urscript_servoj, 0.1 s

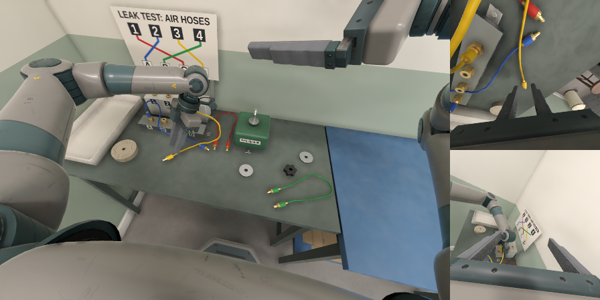R joints 76 26 -26 143 -110 87 19, 472 -4 1295, 51 81 -29, 83 -38 41, 128. L joints 81 41 -93 113 -86 111 28, 462 277 881, -33 35 -88, -72 -70 0, 34. Torso joints 683. Camera 127 15 1398, 56 12 -82, 20 -98 0
servoj([1.3197, 0.4472, -0.4595, 2.4943, -1.9134, 1.5261, 0.3253]) # right
rq_move(0) # right
servoj([1.4213, 0.7151, -1.6169, 1.9666, -1.5069, 1.9314, 0.4929]) # left
rq_move(188) # left
set_torso([0.683])

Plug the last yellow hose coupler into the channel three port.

servoj([1.3186, 0.4475, -0.4596, 2.4944, -1.9137, 1.5255, 0.3245]) # right
servoj([1.4197, 0.7168, -1.6186, 1.9664, -1.5095, 1.9298, 0.4908]) # left
